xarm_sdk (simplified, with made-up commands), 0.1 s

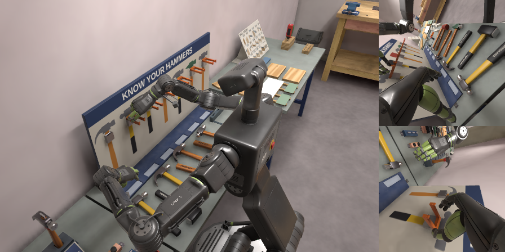R 568 46 363, 65 1 -76, -1 100 0, 55, tips 15 11 124, 24 81 126, 7 81 125, -10 43 60, -21 40 54. L 427 310 204, 34 -6 -94, 17 98 0, 96, tips 15 12 123, 21 -106 124, 4 -106 125, -13 -107 122, -28 -104 102. Base. Camera -257 852 1186, 42 -66 -62, -85 -53 -2
right.set_servo_cartesian([567.7, 45.8, 362.7, 179.9, 40.7, -179.5])
right.set_gripper_position(489)
right.move_thumb(15.4, 11.2, 124.3)
right.move_index(24.3, 81.3, 125.6)
right.move_middle(6.8, 81.4, 125.5)
right.move_ring(-9.8, 42.6, 59.6)
right.move_little(-21.5, 39.9, 54.3)
left.set_servo_cartesian([427.3, 310.5, 203.8, 180.0, 20.5, 170.0])
left.set_gripper_position(850)
left.move_thumb(15.1, 12.0, 123.1)
left.move_index(21.1, -105.7, 124.2)
left.move_middle(4.0, -106.2, 125.3)
left.move_ring(-12.5, -106.9, 121.5)
left.move_little(-28.1, -104.4, 102.2)
base.move(0.0, 0.0, 0.0)

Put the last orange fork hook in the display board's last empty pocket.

right.set_servo_cartesian([558.7, 46.2, 370.6, 180.0, 40.6, -179.4])
right.set_gripper_position(479)
right.move_thumb(15.5, 12.6, 124.3)
right.move_index(23.5, 81.3, 125.5)
right.move_middle(6.8, 81.9, 125.5)
right.move_ring(-9.8, 39.6, 63.6)
right.move_little(-21.5, 38.9, 58.3)
left.set_servo_cartesian([426.9, 310.7, 203.8, 179.9, 20.5, 170.0])
base.move(0.0, -0.2, 0.0)
